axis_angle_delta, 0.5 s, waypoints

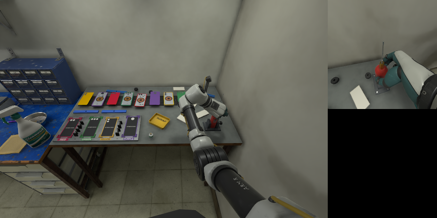R 567 -436 135, 39 -38 -84, -70 -72 -1, 36, tips 16 21 124, 23 71 125, 6 72 125, -10 40 65, -21 39 59. Base. Head -13 42. Camera 85 -22 682, 71 -16 -69, -22 -98 0

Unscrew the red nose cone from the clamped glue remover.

position: 0.0 -0.2 0.0; rotation: 0.00 0.00 1.00 45.4; gripper: 1.9; thumb: 0.1 2.6 -0.7; index: -0.1 -1.2 -0.3; middle: 0.0 -1.4 -0.4; ring: 0.0 0.0 -0.6; little: 0.1 0.0 -0.4
base: 0.0 0.0 0.0
